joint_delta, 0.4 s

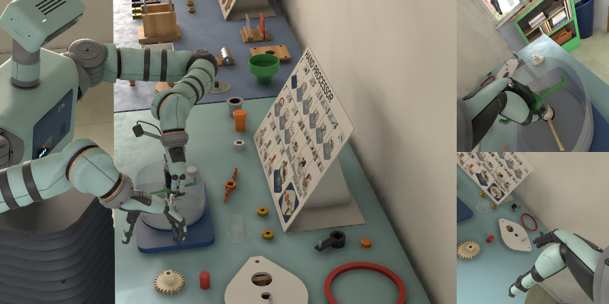R joints 99 99 -67 102 128 -76 25, 541 -348 231, 0 0 -100, 91 42 0, 81, tips 13 -10 103, 18 89 104, 3 89 105. L joints 83 48 -60 123 88 -77 69, 432 -14 66, -15 -10 -98, -65 76 2, 9, tips 12 -27 104, 19 -50 105, 5 -46 104. Torso joints 155. Base. Camera 1019 -1280 1082, -28 79 -55, 95 31 -4

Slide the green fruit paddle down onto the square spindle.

R500501500500500500500500t500500500 L476506515489519536459491t502496499i500502499m500500500 B500500500
